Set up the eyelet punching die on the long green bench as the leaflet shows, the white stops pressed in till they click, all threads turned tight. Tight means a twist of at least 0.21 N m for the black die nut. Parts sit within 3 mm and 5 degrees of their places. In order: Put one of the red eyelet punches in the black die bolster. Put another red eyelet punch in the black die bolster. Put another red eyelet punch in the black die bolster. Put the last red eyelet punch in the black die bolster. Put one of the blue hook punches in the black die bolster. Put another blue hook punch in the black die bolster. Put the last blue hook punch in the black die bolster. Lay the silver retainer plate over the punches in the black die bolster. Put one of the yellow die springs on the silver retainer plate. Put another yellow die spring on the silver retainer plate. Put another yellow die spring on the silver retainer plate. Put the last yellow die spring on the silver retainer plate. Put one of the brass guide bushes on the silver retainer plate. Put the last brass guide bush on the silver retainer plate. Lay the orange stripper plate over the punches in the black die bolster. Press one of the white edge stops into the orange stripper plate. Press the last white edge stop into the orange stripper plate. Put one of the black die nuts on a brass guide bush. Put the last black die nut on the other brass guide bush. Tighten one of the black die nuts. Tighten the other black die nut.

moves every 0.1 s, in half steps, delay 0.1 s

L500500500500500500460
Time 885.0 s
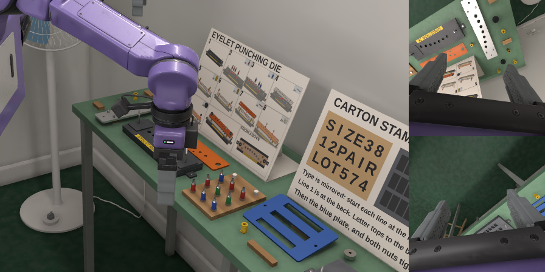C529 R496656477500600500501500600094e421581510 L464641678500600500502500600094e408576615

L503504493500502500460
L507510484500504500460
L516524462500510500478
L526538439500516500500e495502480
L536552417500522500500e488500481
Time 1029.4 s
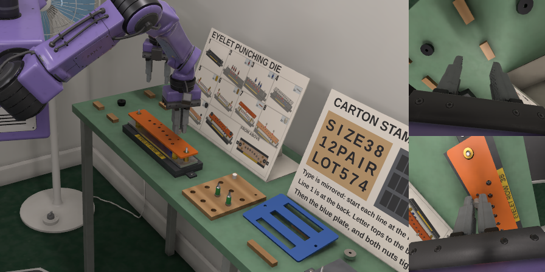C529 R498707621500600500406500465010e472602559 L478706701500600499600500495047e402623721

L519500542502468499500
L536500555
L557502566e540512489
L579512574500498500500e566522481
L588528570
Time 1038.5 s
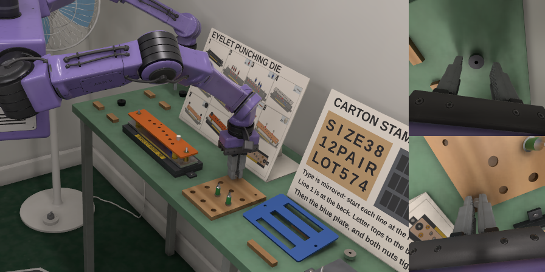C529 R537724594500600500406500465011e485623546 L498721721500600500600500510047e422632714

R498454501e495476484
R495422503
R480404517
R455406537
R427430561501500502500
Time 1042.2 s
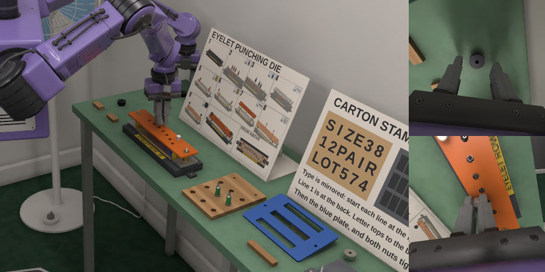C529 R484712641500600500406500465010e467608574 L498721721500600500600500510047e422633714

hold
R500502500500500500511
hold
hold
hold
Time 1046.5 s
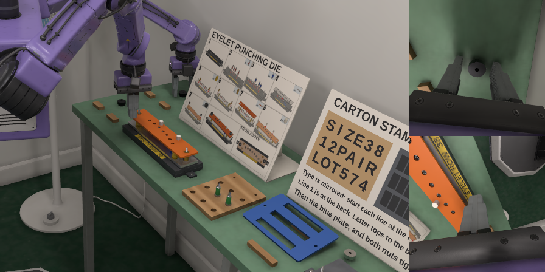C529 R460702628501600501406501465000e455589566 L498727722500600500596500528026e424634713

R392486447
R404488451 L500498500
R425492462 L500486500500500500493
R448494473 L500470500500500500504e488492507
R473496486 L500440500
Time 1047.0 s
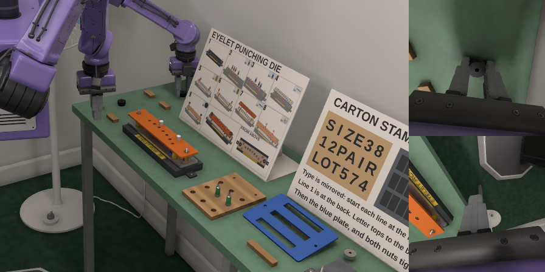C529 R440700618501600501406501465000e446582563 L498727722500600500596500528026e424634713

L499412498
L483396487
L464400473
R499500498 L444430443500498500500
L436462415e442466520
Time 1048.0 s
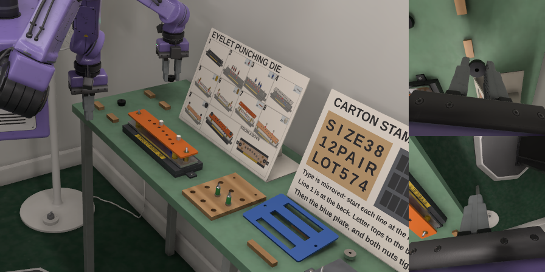C529 R437699616500600500406500465000e444581562 L489704695500600500596500529026e415617714

L520494365e560476449
L518494366500498500500e561478443
L519494368e561482439
L521494367500498500500e562484433
L521494367e559486428
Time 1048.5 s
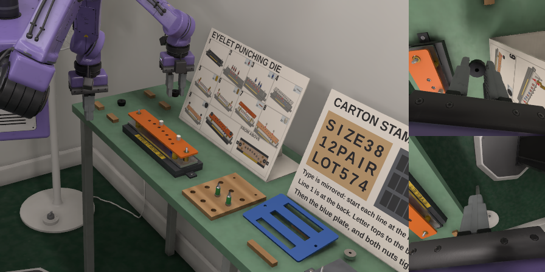C529 R437699616500600500406500465000e444581562 L494703666500600501595500531026e429613701

L521494367497496499500e558488422
L521494367e555494419
L519494368e552498416
L521492367500498500500e549502411
L521492367e545506406
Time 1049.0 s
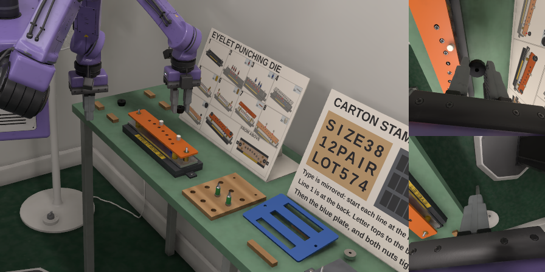C529 R437699616500600500406500465000e444581562 L498702637500600500594500533026e441611683

L520492370500496500500e540510405
L519494375e534514406
R500500500 L518496388e526516413
L514496412e519516432
L510496440
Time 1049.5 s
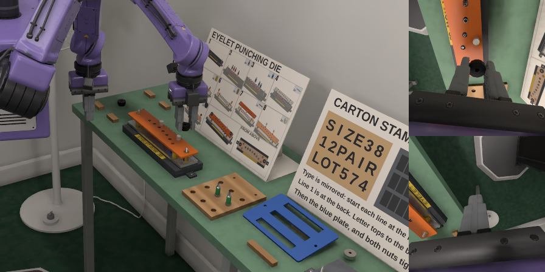C529 R437699616500600500406500465000e444581562 L502701612499600500594501535026e447614666

L504498469499498498500
hold
L502500499
hold
hold
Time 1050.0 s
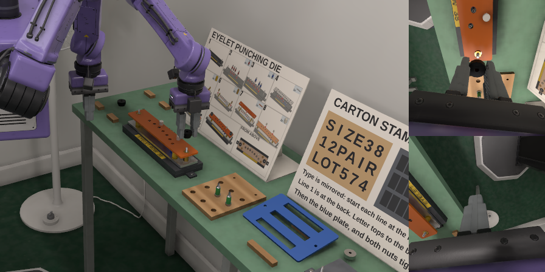C529 R437699616500600500406500465000e444581562 L504700604500600500593500536026e449615660

L502510499
L502520499
L502536499
L502542499
L500540500
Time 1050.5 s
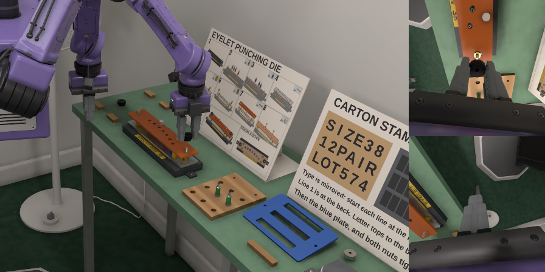C529 R437699616500600500406500465000e444581562 L504703604500600500593500536026e450617659

L500532500
L500524500
L500520500
L500514500
hold
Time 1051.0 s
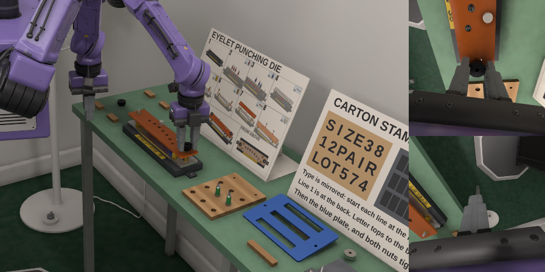C529 R437699616500600500406500465000e444581562 L504711604500600500593500536025e451620658

hold
L499502503500500500514
hold
hold
hold
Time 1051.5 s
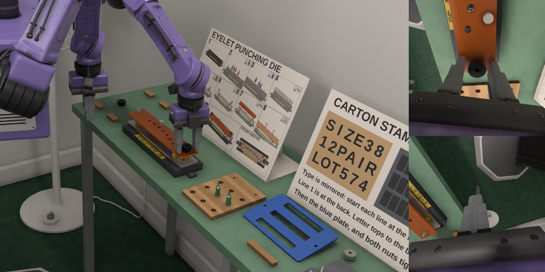C529 R437699616500600500406500465000e444581562 L504712604500600500593500536040e451621658

L500496500
L498486501
L495474508
L479470534500488500500e485468537
L461472566500476500507e474452561
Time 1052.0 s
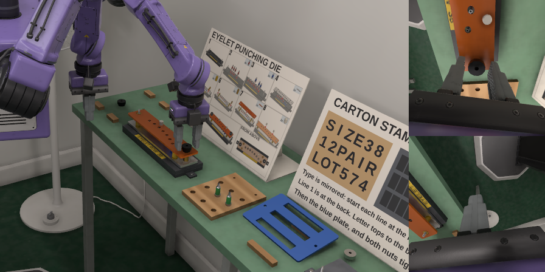C529 R437699616500600500406500465000e444581562 L504709605500600500593500536040e451619659

L444482596500466500500e462442583
L436490613500460500500e452442586
L430498619500458500500e446446588
L428500620501458502500e439452585
L428500620501458502500e435456580
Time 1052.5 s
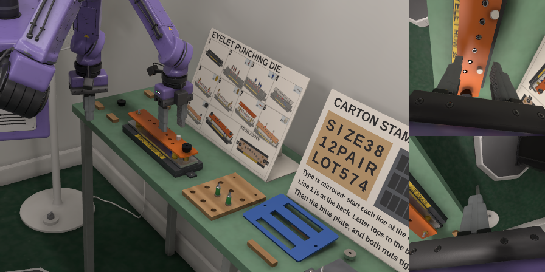C529 R437699616500600500406500465000e444581562 L490706629501600500579499562047e440606679

L428500620499458503500
L429500621501456502500
L429500621501456502500
L429500621501456502500e416476569
L429500621501458502500e409484570
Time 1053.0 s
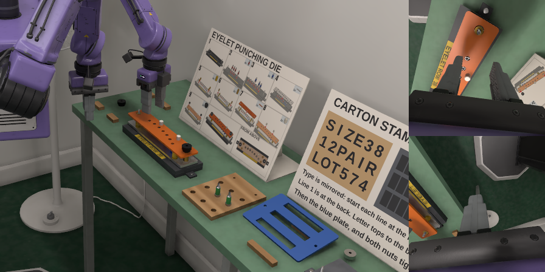C529 R437699616500600500406500465000e444581562 L475706654501600500555500583047e423598694

L428500622501458502500e405490566
L428500622501458502500e400492559
L428500620501456502500e398496551
L430502619501456502500e398502544
L431514613501456502500e409506535
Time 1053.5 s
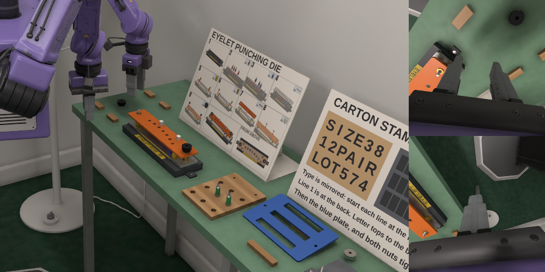C529 R437699616500600500406500465000e444581562 L460706680501600499526500596047e401597707

L438530604501454502500e430510527
L451556580501454502500e474514519
L468574558501458502500e513520513
L482572532503468501500e535520507
L492556514503478501500
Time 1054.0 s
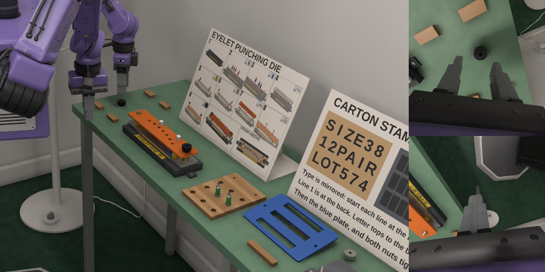C529 R437699616500600500406500465000e444581562 L450716696500600499497501600047e393599712

L498532504
hold
L500502500500498500500
hold
hold
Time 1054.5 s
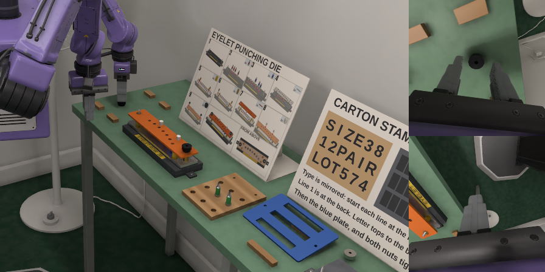C529 R437699616500600500406500465000e444581562 L449721697500600500490500599047e398602712

L500506500500508500500
L499514498500516500500
L499522498500526500500
L499526498500530500500
L499524498500524500500
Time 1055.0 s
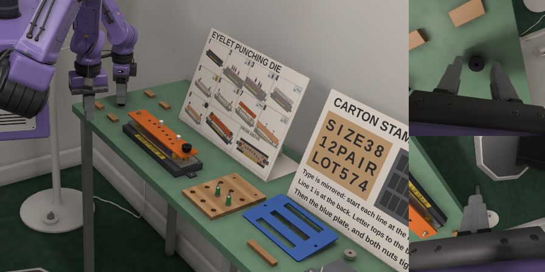C529 R437699616500600500406500465000e444581562 L449724697500600500500500600047e399603713

L501520497500514500500
L502512499
L500506500
hold
hold
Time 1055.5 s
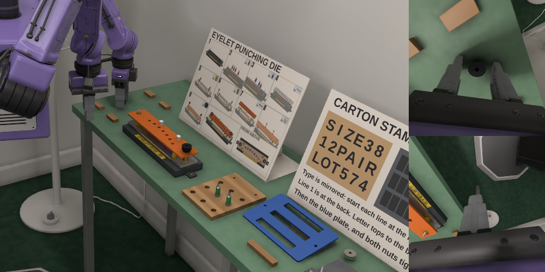C529 R437699616500600500406500465000e444581562 L449727697500600500508500600047e401606714

hold
L500500500500500500474
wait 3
L500498500500500500492
L500488500e488498503
L500474500e477490500
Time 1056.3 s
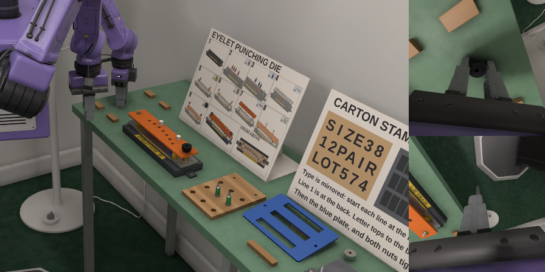C529 R437699616500600500406500465000e444581562 L449727697500600500508500600027e401606714

L502446499e460476496
L502422496e449464489
L505406485e451456481
L509408473500496500500e464456475
L517426459500484500500e492458468
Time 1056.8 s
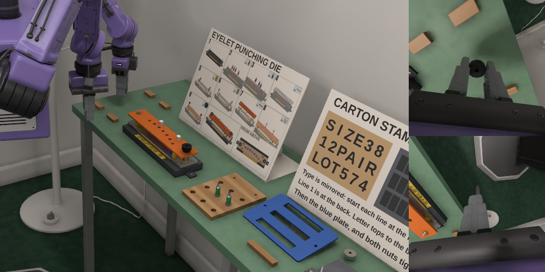C529 R437699616500600500406500465000e444581562 L450713696500600500508500600027e391598711

L524448448500470500500e519460462
L530468434501460502500e544462454
L534480422500456500500
L537486416500456500500
L537488411497456499500
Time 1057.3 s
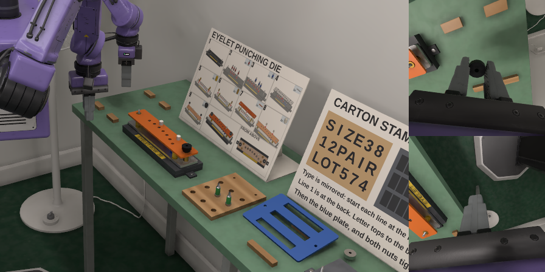C529 R437699616500600500406500465000e444581562 L456704683500600501484499599027e400590701

L539490410497456499500e563476438
L539490410497456499500e557480436
L538492413499458498500e555484433
L536490417499460498500e549486434
L529492433499468498500e536490447
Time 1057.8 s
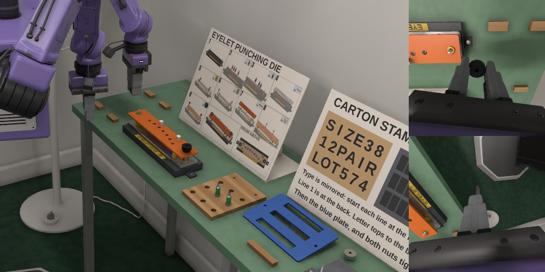C529 R437699616500600500406500465000e444581562 L463702666500600500456500590027e411586689

L521494454500476500500
L511498477
hold
hold
hold
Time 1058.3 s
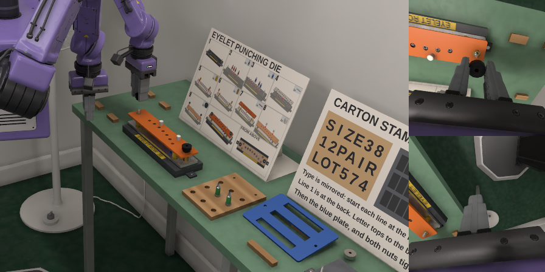C529 R437699616500600500406500465000e444581562 L467701656500600501442499581027e416584681

L499510498
L500520496
L500536496
L499542498
L500540500
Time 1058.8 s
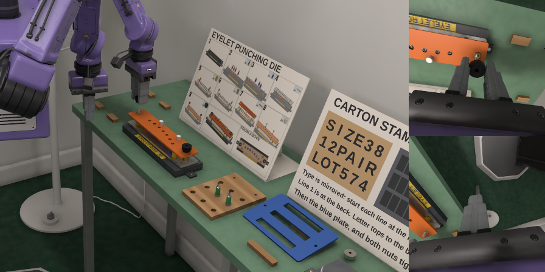C529 R437699616500600500406500465000e444581562 L467705655500600500442499581027e420586679

L500532500
L500524500499500498500
L500520500
L500514500
hold
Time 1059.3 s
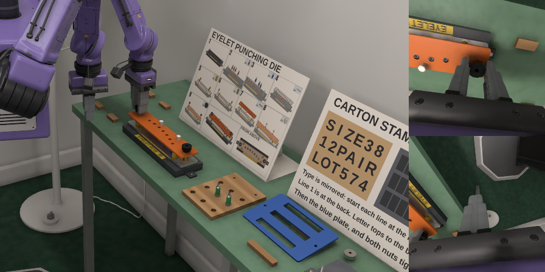C529 R437699616500600500406500465000e444581562 L467711655500600500442500581027e424588678

hold
hold
R512502500500496500540
R526502496500492500540
R556504491500482500540
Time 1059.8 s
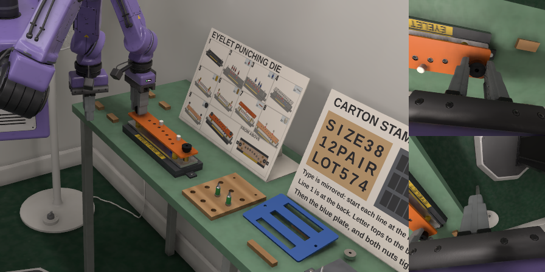C529 R438700616500600500407500463000e445581562 L467711655500600500442500581027e424588678

R581506487500474500540
R606508481500466500540
R618510478500460500539
R625512477499458498500
R626512476499458498500
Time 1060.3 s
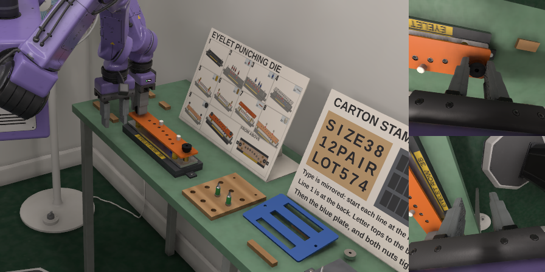C529 R457701613499600501417500444041e456585555 L467711655500600500442500581027e424588678

R626512476499458498500e570550445
R626512476500458500500
R627512478499458498500
R627510478499458498500
R619510480501460497500
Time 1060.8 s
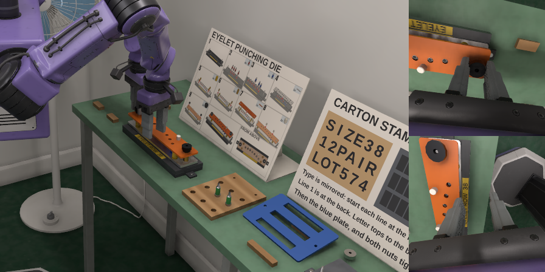C529 R484704608499600500439500421041e472596544 L467711655500600500442500581027e424588678

R608508480502464499500
R582508484502472499500
R555504490499482498500
R528502497499490498500
hold
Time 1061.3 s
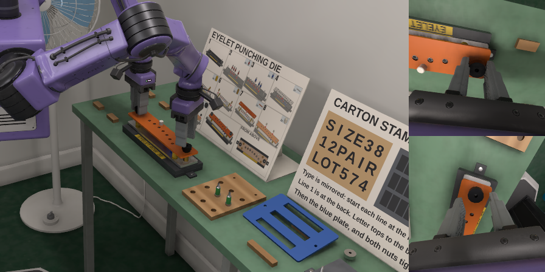C529 R503705604500600500458500409041e479606537 L467711655500600500442500581027e424588678

hold
hold
R500504500500508500500 L500502500500542500490
R500512500500514500500 L500502500500586500500e497524552
R500520500500516500500 L500502500500620500500
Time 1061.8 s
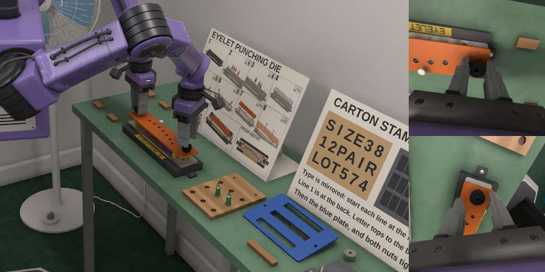C529 R504706604500600500456500410041e479606538 L467711655500600500459500591027e424589681

R499528498500512500500 L500502500500628500500
R499526498e509514504 L500502500500630500500e495544569
R499524498 L502502499500630500500
L502502499500630500500
R501506502500500500475 L502502499500630500500e494550555
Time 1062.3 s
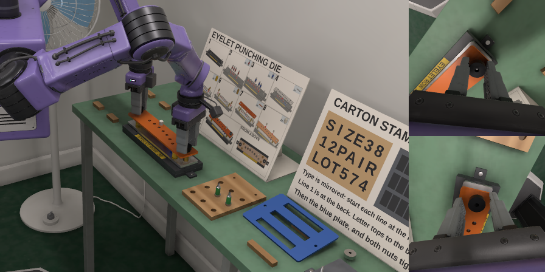C529 R504711604500600500451500413041e480608539 L467711655500600500551500586027e422598695

R500502500 L502502499500630500500
R500502500500506500500 L502502499500630500500
R500502500500542500500 L502502499500630500500e493548542
R500502500500586500500 L502502499500630500500
R500502500500618500500 L502502499499630498500
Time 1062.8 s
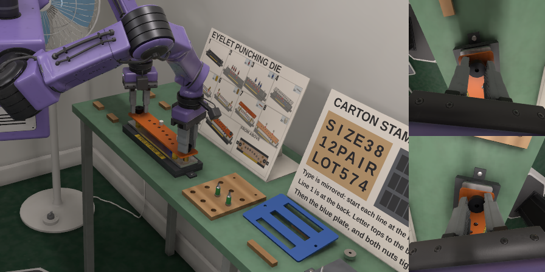C529 R504711604500600500434500425026e479607541 L467711655500600500600500507027e420608705

R500502500500628500500 L502502499499630498500e494544532
R502502499500630500500 L502502499500630500500
R500502500500630500500 L502502499500628500500
R500502500500630500500e468474548 L502502499500628500500e493540523
R500502500500630500500 L502502499500630500500
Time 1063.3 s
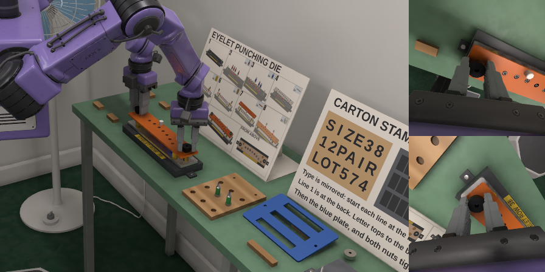C529 R504711604500600500401500512025e472599551 L467711655500600500563500422027e419615710

R500502500500630500500 L502502499500630500500
R500502500500630500500 L502502499500630500500e494536518
R500502500500630500500 L502502499500630500500
R500502500500630500500 L502502499500622500500
R500502500500630500500 L502502499500586500500
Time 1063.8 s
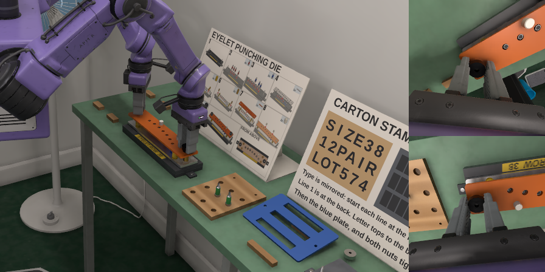C529 R504711604500600500454500589025e465595562 L467711655500600500472500404027e418623714

R498502501500630500500e470496542 L502502499500546500500
R498502501500630500500e480498529
R498502501500630500500e492500514
R498504501501628502500e497500507
R498504501501628502500e499502503
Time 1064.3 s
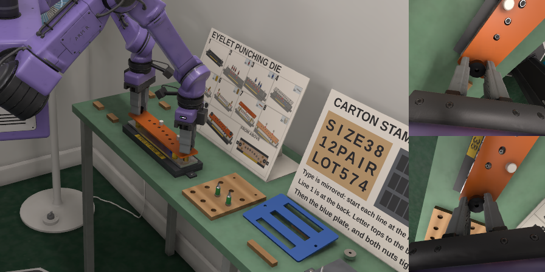C529 R504711604500600500548500588025e460594568 L467712655500600500454500411027e418623714

R499504503500630500500e499502503
R499504503500624500500e501502502
R499504503500586500500
R499504503503544501500
hold
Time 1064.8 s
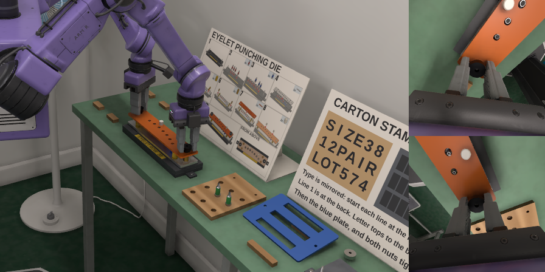C529 R504711604500600499595500531025e460594569 L467712655500600500453500411027e418624714

hold
hold
R499504503500498500514 L502502499500500500512
hold
R501502502
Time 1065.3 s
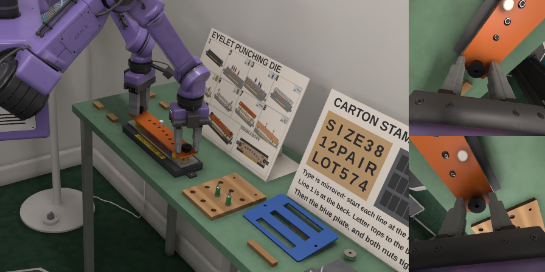C529 R504712604500600500596500529039e460595569 L467712655500600500453500412039e418624714

hold
R500498500500476500500 L498500501500476500500
R499500498500436500500 L498500501500436500500e499492498
R500500500500398500500 L500500500500398500500
R500500500500378500500 L501500497500378500500
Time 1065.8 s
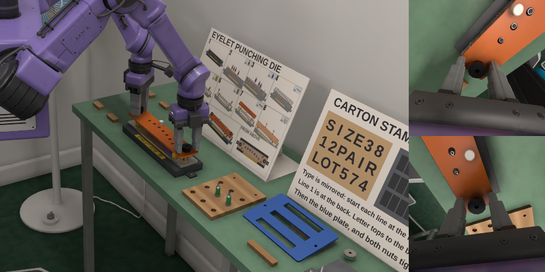C529 R504712604500600500583500556039e462595566 L467712656500600500482500402039e418622714

R500498500500374500500 L501500497500372500500e507468484
R499500498500372500500 L500498500500372500500
R499500498500372500500e539518445 L500498500500372500500e503472486
R500500500500372500500 L498500501500372500500
R500500500500374500500 L500500500500372500500
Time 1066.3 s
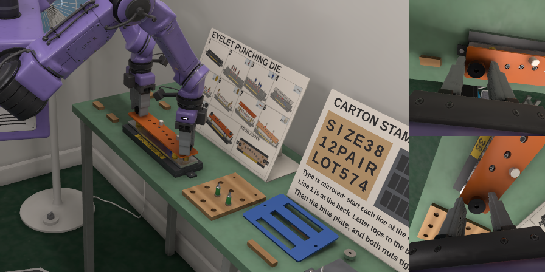C529 R504712604500600500502500600039e470597555 L467712655500600500570500429039e419616710

R502500499500374500500 L500500500500372500500e507464477
R500500500500374500500 L500498500500372500500
R500500500500372500500e535534450 L500500500500372500500
R500500500500372500500 L500500500500372500500
R500500500500372500500 L500500500500372500500e507460465
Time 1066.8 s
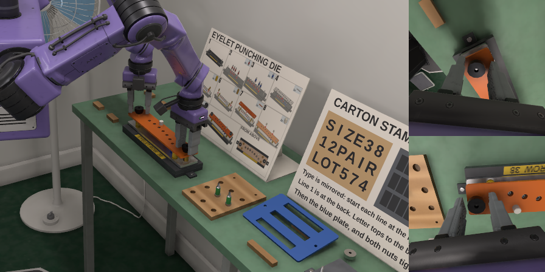C529 R504712604500600500419500559039e477604545 L467712655500600500599500517039e421607704

R500500500500374500500 L500498500500374500500
R500500500500374500500e524542459 L497500499498374501500
R500500500500374500500 L498500501498372501500
R500500500500372500500 L500500500500372500500e508458448
R500500500500372500500 L500498500500372500500
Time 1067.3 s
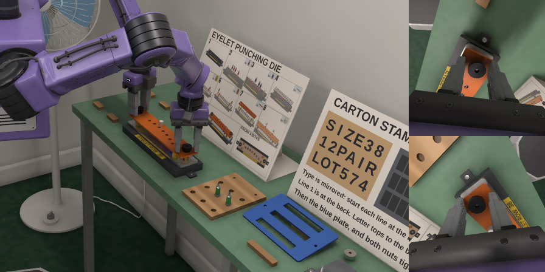C529 R504712604500600500405500468039e482612536 L467712655500600500543500590039e422598695

R500500500500372500500e516542469 L500500500500374500500
R500500500502372499500 L498500501500372500500
R500500500502374499500 L500500500500372500500
R500500500500374500500e511538477 L500498500500372500500e507470435
R497500499500372500500 L500500500500374500500
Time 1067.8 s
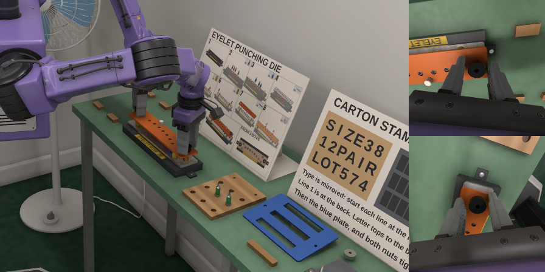C529 R504712604500600500472500404039e485621530 L467712655500600500451500587039e424589680

R500500500500372500500 L500500500498374501500
R498500501500372500500e507538481 L500500500498374501500
R500500500502372499500 L500498500500372500500
R500500500502372499500 L500498500500372500500
R500500500502372499500e505534485 L500500500500372500500e504490441
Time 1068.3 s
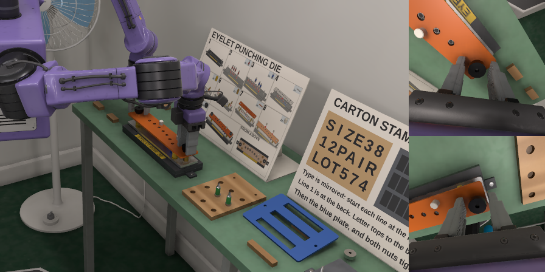C529 R504712604500600500563500422039e487629527 L467712655500600500400500509039e425585666

R500498500500374500500 L500500500500374500500
R500498500500396500500 L498500501500396500500
R500500500500436500500 L500500500500438500500
hold
hold
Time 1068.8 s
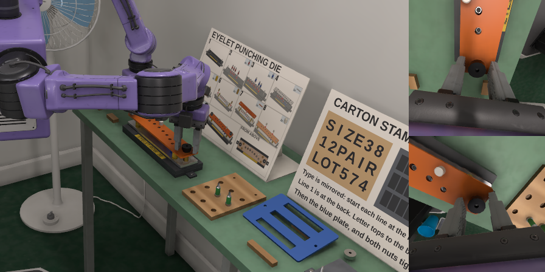C529 R504712604500600500597500477039e487633525 L467711655500600500416500446039e425584657

hold
R501500502500500500477 L498500501500500500478
hold
hold
L500500500
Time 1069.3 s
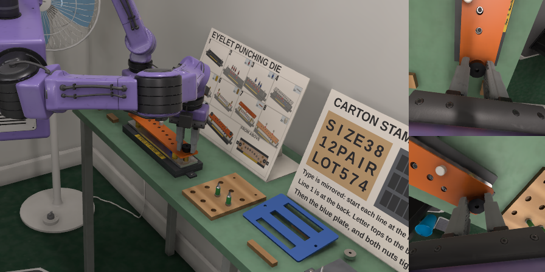C529 R504712604500600500597500478026e487633525 L467712655500600500416500446026e425584657

R500500500500508500500e500504496 L500500500500508500500
R500500500500546500500e499492503 L500500500500546500500
R500500500500590500500 L500500500500588500500
R500500500500622500500e497470511 L500500500500618500500e499506559
R500500500500632500500 L500500500500630500500
R500500500500634500500e496470512 L500500500500632500500
